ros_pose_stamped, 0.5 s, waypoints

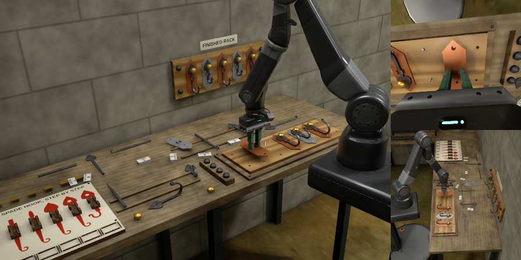R 420 95 865, 0 0 -100, 16 99 0, 20. Base. Camera -457 1108 1572, 69 -58 -43, -66 -75 -5
pose: {position: {x: 0.4201, y: 0.0949, z: 0.8646}, orientation: {x: 0.081, y: 0.997, z: 0.001, w: 0.002}}
gripper: {position: 0.0202}
base: {forward: 0.0000, left: 0.0000, turn_left: 0.000}

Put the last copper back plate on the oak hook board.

pose: {position: {x: 0.4206, y: 0.0957, z: 0.8596}, orientation: {x: 0.080, y: 0.997, z: 0.001, w: 0.002}}
gripper: {position: 0.0000}
base: {forward: 0.0001, left: 0.0004, turn_left: 0.000}
